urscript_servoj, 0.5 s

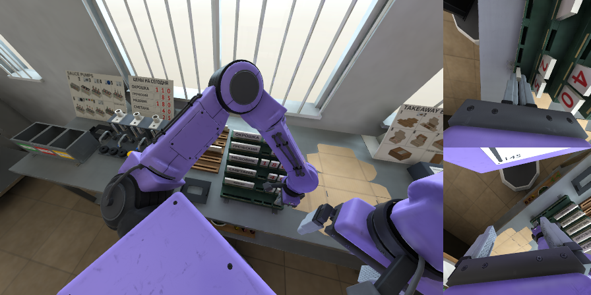R joints 128 40 96 131 95 114 -124, 258 -75 381, 0 0 -100, 0 100 0, 94. L joints 123 -1 38 103 -41 -46 22, 426 18 83, -1 0 -100, 86 51 -1, 7. Torso joints 785. Base. Head 43 51. Camera 106 52 695, 46 43 -78, 68 -73 0
servoj([2.2383, 0.6957, 1.6783, 2.2817, 1.6565, 1.9851, -2.1600]) # right
rq_move(0) # right
servoj([2.1428, -0.0156, 0.6674, 1.7904, -0.7076, -0.8112, 0.3842]) # left
rq_move(236) # left
set_torso([0.785])
set_base([0.000, 0.000, 0.0000])
set_head([0.7528, 0.8920])

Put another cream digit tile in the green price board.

servoj([2.1340, -0.0383, 0.6517, 1.7907, -0.7343, -0.7736, 0.3972]) # left
rq_move(255) # left
